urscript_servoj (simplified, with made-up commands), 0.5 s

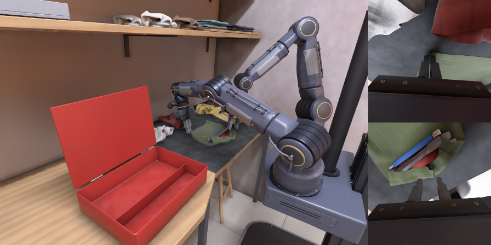R joints -42 26 -15 118 -22 43 75, 373 -73 74, 10 -1 -99, -53 -85 -4, 30. L joints -17 78 8 32 -20 95 21, 582 -1 19, -31 2 -95, -9 -100 1, 3. Torso joints 440. Base. Camera 57 845 471, 51 -77 -38, -83 -56 2
right: servoj([-0.7248, 0.4524, -0.2645, 2.0674, -0.3757, 0.7482, 1.3174])
right: rq_move(184)
left: servoj([-0.3054, 1.3549, 0.1364, 0.5615, -0.3546, 1.6627, 0.3690])
left: rq_move(249)
set_torso([0.440])
set_base([0.000, 0.000, 0.0000])

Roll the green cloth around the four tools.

right: servoj([-0.7003, 0.5061, -0.3100, 1.9472, -0.2424, 0.8463, 1.4908])
left: rq_move(246)
